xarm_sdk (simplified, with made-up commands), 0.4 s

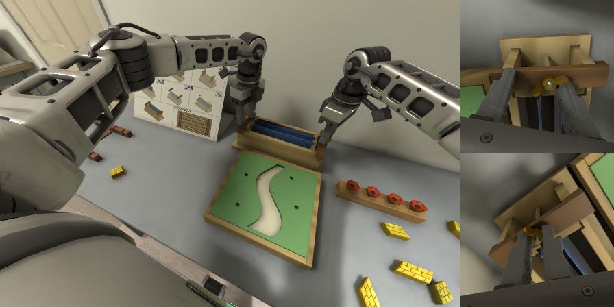R 575 -60 963, 0 -1 -100, -91 41 -1, 13. L 568 197 964, 0 -1 -100, 95 -30 0, 46. Base. Head 26 47. Camera 111 34 1300, 61 30 -73, 44 -90 0
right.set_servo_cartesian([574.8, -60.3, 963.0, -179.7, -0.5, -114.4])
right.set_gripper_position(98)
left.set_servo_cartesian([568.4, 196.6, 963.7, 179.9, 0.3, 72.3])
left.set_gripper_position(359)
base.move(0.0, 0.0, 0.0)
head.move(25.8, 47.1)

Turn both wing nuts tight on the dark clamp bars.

right.set_servo_cartesian([575.2, -59.7, 962.0, -179.6, -0.5, -114.4])
right.set_gripper_position(0)
left.set_servo_cartesian([568.9, 197.2, 963.8, 179.9, 0.3, 122.0])
